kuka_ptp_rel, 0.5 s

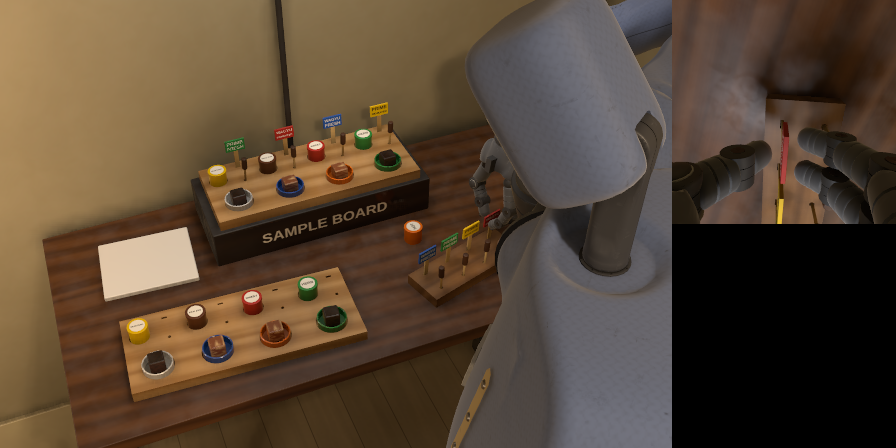R joints 74 118 -109 105 -53 6 -66, 207 -842 95, 9 11 -99, -79 61 0, 20, tips 0 -22 177, 15 21 178, -15 20 179. Torso joints 888. Base. Camera 110 559 1298, 23 -71 -66, -96 -27 -4

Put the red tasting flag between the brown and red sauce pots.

PTP_REL {A1 -0.01, A2 0.03, A3 0.10, A4 0.02, A5 -0.09, A6 0.01, A7 0.01}
GRIP(7.7)
SET_thumb({thumb_x 0.0, thumb_y 6.4, thumb_z 0.0})
SET_index({index_x 0.0, index_y -6.4, index_z 0.0})
SET_middle({middle_x 0.0, middle_y -5.5, middle_z 0.0})
SET_torso({t1 -1.0})
